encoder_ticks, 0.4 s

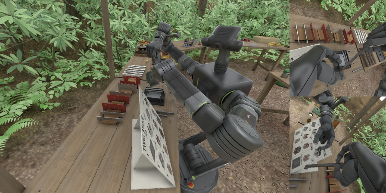R joints 131 64 -75 119 114 -69 16, 380 -150 371, 17 20 -96, 62 74 26, 0, tips 18 36 106, 20 54 108, 7 45 63, -10 43 56, -22 41 51. L joints 116 39 -82 107 132 -54 71, 372 -42 332, -63 -66 -40, -77 46 44, 24, tips 15 -28 124, 24 -66 125, 6 -66 125, -10 -40 66, -21 -39 59. Torso joints 206. Base. Camera 577 596 644, -16 -81 -56, -98 18 4
3536,2772,1196,3399,3345,1263,2232,0,18,36,106,20,54,108,7,45,63,-10,43,56,-22,41,51,3367,2496,1111,3265,3547,1435,2858,24,15,-28,124,24,-66,125,6,-66,125,-10,-40,66,-21,-39,59,206,0,0,2048

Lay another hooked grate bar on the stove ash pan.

3536,2772,1196,3397,3345,1263,2231,0,19,43,103,21,47,104,7,45,63,-10,43,56,-21,41,51,3394,2504,1064,3315,3476,1595,3055,24,15,-28,124,24,-66,125,6,-66,125,-10,-41,66,-21,-39,59,206,0,0,2048
